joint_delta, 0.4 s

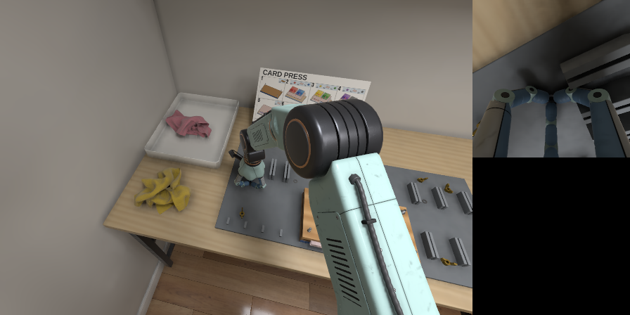R joints -28 52 85 -5 38 87, 486 277 8, 0 0 -100, 57 -82 0, 10, tips 0 -13 132, 11 6 132, -12 7 132. Torso joints 293. Base. Camera 44 227 738, 60 14 -79, 23 -97 0

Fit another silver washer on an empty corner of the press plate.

R500486505501508499490t500503498i496498497m504498497 B500500500
